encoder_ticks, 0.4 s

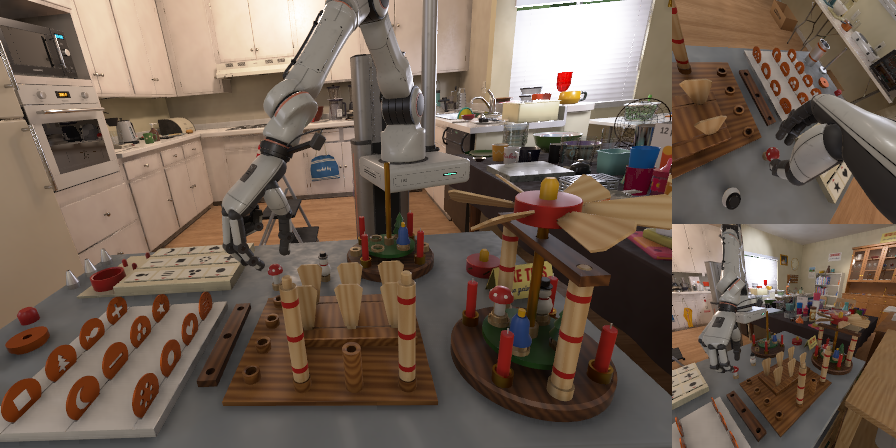R joints 45 35 95 -37 31 42, 514 -493 86, -5 14 -99, 30 -94 -15, 39, tips 21 36 177, 34 96 178, 9 97 178, -14 57 93, -30 56 85. Torso joints 540. Base. Camera 1154 -481 371, -92 19 -35, 23 97 -8
2563,2447,3128,1628,2405,2531,39,21,36,177,34,96,178,9,97,178,-14,57,93,-30,56,85,540,0,0,2048

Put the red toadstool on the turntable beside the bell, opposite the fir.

2561,2473,3144,1591,2363,2596,43,21,34,177,34,98,178,9,99,178,-14,58,93,-30,55,85,540,0,0,2048
